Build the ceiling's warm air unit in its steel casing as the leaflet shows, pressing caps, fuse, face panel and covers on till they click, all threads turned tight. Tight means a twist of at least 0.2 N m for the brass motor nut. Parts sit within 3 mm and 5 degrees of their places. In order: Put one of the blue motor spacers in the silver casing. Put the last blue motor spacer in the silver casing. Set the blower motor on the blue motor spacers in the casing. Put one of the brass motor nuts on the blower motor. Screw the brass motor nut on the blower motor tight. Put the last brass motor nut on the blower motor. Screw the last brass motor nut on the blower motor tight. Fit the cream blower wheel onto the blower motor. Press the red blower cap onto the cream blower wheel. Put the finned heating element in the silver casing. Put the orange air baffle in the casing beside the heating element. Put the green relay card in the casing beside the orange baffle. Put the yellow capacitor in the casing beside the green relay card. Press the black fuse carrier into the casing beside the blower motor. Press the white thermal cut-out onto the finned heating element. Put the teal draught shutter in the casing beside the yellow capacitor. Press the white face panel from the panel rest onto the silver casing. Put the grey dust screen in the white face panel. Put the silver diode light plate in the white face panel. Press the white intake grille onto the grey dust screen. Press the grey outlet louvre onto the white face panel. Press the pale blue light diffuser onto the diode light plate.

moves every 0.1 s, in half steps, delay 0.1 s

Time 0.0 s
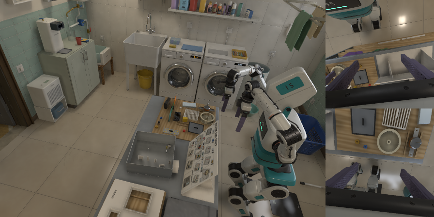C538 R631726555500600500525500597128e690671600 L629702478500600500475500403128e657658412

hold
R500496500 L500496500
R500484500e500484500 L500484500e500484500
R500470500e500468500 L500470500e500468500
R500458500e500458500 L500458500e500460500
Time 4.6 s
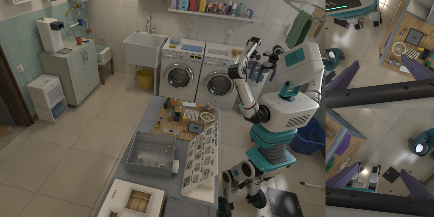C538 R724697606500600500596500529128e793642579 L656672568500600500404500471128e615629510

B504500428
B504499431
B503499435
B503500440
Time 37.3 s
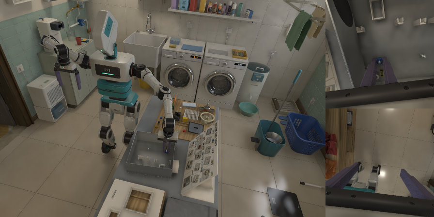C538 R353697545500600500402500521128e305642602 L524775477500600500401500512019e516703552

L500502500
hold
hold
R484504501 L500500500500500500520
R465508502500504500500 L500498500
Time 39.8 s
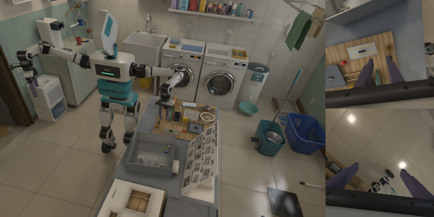C538 R289713549500600500461500592128e282661622 L518751541501600500405501532039e546689608

L489524598503508504500e491490595
L490530592502504501500e486492592
L492538572
L494544551502502501500
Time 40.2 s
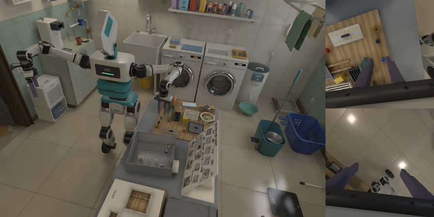C538 R289712549500600500461500592128e282661622 L515758563500600500407500536039e544687633

L497540528
L499532511
L501518503
hold
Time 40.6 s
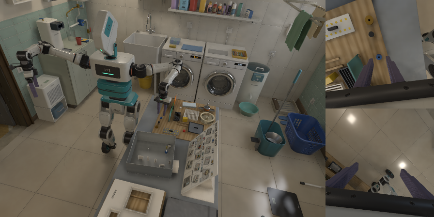C538 R289713549500600500461500592128e282661622 L515765567500600501407500537039e543686635

hold
hold
L501510498
L501522498
L503530499
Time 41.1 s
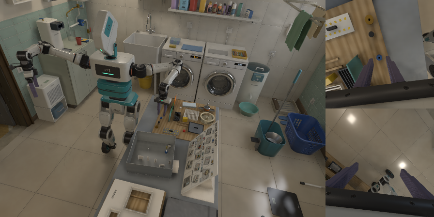C538 R289713549500600500461500592128e282661622 L515767567500600501407499537039e543686635

L503534499498500499500
L500530500
L500520500
L500510500
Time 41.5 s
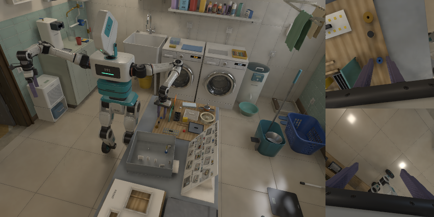C538 R289713549500600500461500592128e282661622 L515773567500600500407500537039e543685633

hold
hold
hold
L500500500500500500462
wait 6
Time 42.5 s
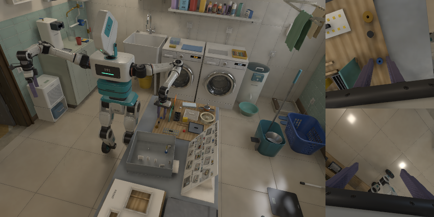C538 R289713549500600500461500592128e282661622 L515774566500600500407500537039e544685633

hold
hold
hold
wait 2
L500490500e499508506
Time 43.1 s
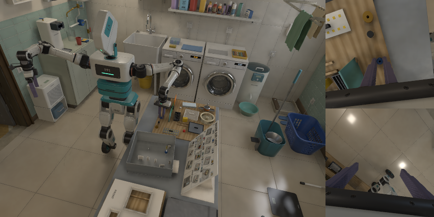C538 R289713549500600500461500592128e282661622 L515774566500600500407500537019e544685633

L501472498
L498454490502500501500
L494442477
L487442455
